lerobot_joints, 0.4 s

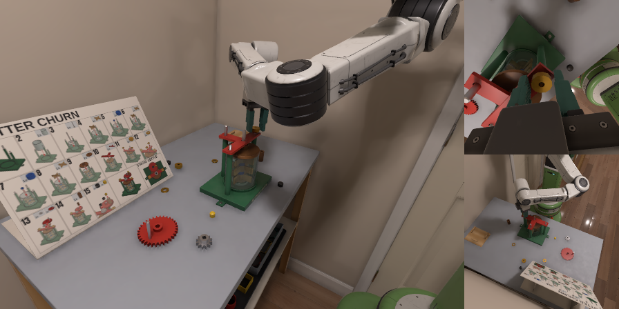R joints -71 69 93 121 -71 -98 -12, 672 50 196, 0 0 -100, -60 -80 0, 37. Torso joints 579. Base. Camera 359 724 472, 45 -76 -46, -84 -53 6
{"j1.pos": -70.9, "j2.pos": 69.4, "j3.pos": 92.9, "j4.pos": 120.6, "j5.pos": -70.7, "j6.pos": -98.3, "j7.pos": -12.0, "grip.pos": 39, "t1.pos": 579.0, "forward.pos": 0.0, "left.pos": 0.0, "turn_left.pos": 0.0}

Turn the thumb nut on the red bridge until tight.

{"j1.pos": -70.9, "j2.pos": 69.5, "j3.pos": 93.2, "j4.pos": 120.4, "j5.pos": -70.7, "j6.pos": -97.9, "j7.pos": -60.8, "grip.pos": 39, "t1.pos": 580.5, "forward.pos": 0.0, "left.pos": -0.1, "turn_left.pos": 0.0}
